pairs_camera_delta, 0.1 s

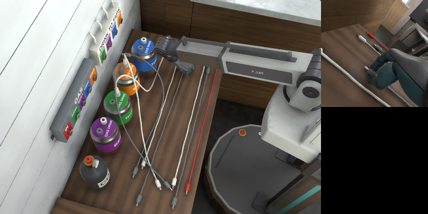R 121 -195 1694, -1 39 92, 99 16 -5, 24, tips 15 28 122, 24 67 123, 6 67 123, -8 32 78, -18 33 70. Base. Camera 2155, 0 -49 -87

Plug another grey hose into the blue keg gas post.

position x=-1 y=+0 z=+1 rotation rx=+0.1 ry=+0.1 rz=+0.3 grip=-9 thumb thumb_x=+0 thumb_y=+5 thumb_z=+0 index index_x=+0 index_y=-6 index_z=-1 middle middle_x=+0 middle_y=-5 middle_z=+0 ring ring_x=+0 ring_y=+0 ring_z=-1 little little_x=+0 little_y=+0 little_z=+0 | base forward=+0 left=+0 turn_left=+0.0
